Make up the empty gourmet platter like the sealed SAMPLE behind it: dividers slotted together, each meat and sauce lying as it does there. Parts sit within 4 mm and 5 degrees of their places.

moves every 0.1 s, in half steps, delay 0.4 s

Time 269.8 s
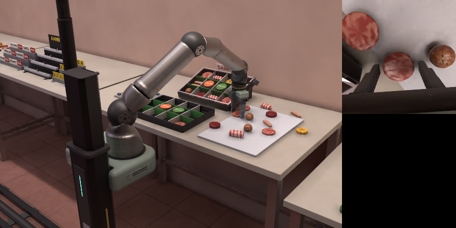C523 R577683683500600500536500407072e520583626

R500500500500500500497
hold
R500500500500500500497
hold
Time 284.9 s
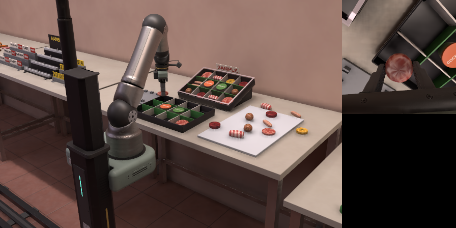C523 R487672731500600500508500400051e483569652

R500502500
R501514498
R501530496
R500542497
R500544500
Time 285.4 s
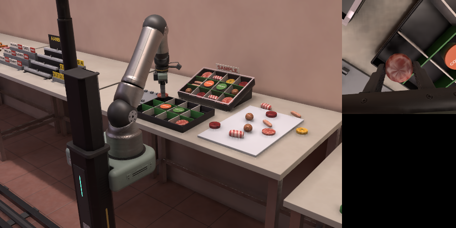C523 R487673731500600500508500400051e483570653

R500536500
R500522500
R500510500
hold
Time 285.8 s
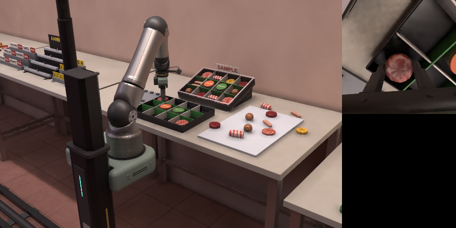C523 R487681731500600500508500400051e484571654

hold
R500500500500500500510
hold
hold
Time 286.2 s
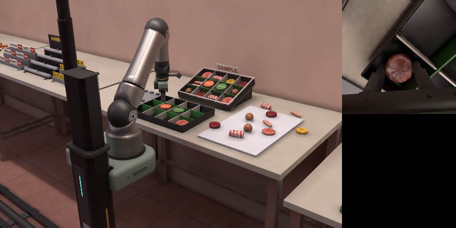C523 R487685731500600500508500400051e485574657

hold
R498498499
R498486499
R501470498
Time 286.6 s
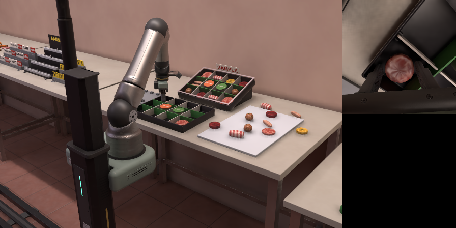C523 R487685731500600500508500400060e485574657

R502450497
R509436491
R532446472
R559466451e518474451
R581484435500498500500e525478447
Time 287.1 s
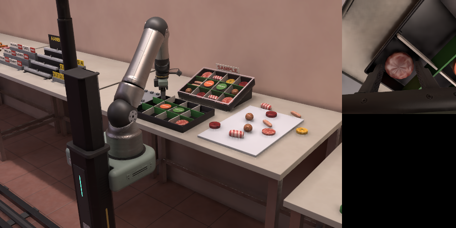C523 R487680731500600500508500400060e484572656

R590492424e524480446
R594498419498498499500e524484446
R594498419498496499500
R594500419
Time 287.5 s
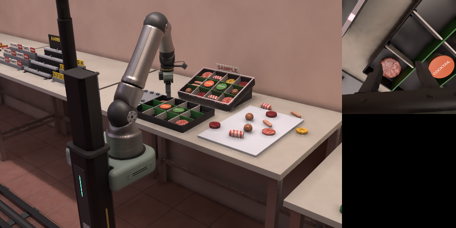C523 R496670723500600500508500400061e485566647

R596500421500496500500
R596502421
R596500421500498500500
R594498419500496500500
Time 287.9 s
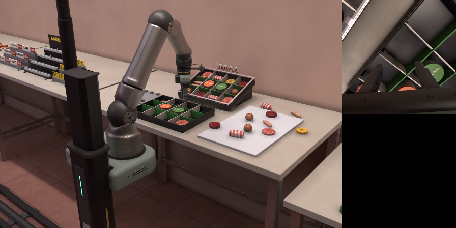C523 R517670705500600500511500401061e490562635

R594500419
R596500421498496499500e535512461
R596500421498496499500
R594500419500496500500
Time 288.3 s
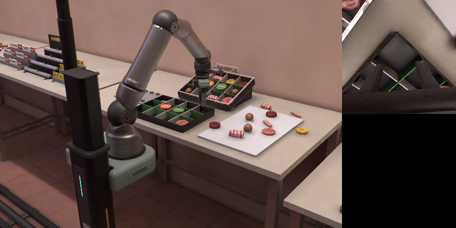C523 R538670687500600500513500401061e495561625

R593500421500496500500
R594502419
R596500421500498500500
R596500421500496500500e545532464
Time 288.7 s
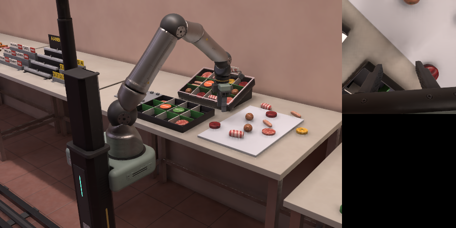C523 R558670670500600500517500401061e502564617

R594502419e547536465
R590506422498498499500e545540468
R585512428
R565526446
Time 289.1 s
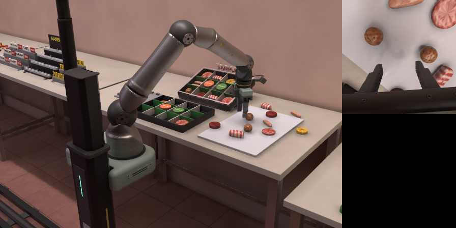C523 R579670652500600500519500402061e510569610

R542536466
R519538484
R505532496
R499520502
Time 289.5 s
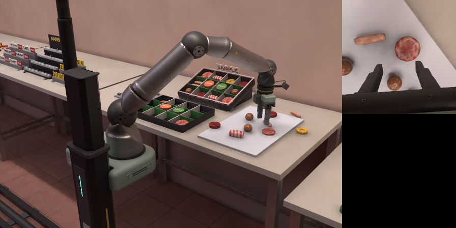C523 R598672635500600500520500402061e521578603

hold
hold
hold
R500500500500498500512
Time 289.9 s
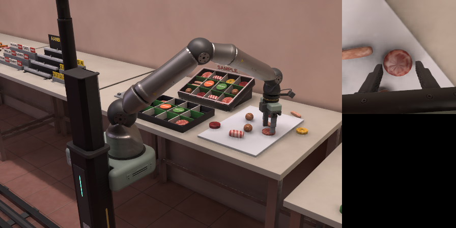C523 R602679632500600500520500402061e525583601

hold
hold
hold
hold
R500504503
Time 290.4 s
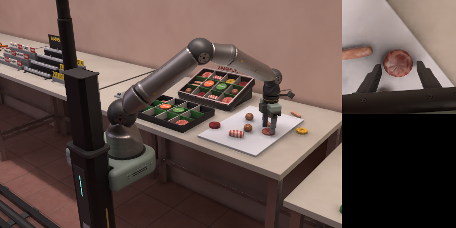C523 R602680632500600499521500402073e526584602

R500508503
R500510500
R500508500
R500506500
R500506500
R500508500
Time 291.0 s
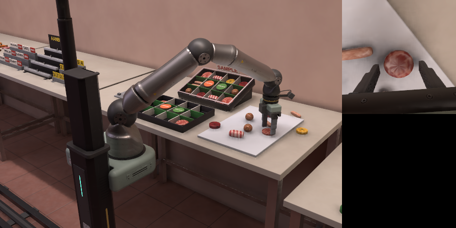C523 R602680633500600500521500402073e526584602

R500508500
hold
hold
hold
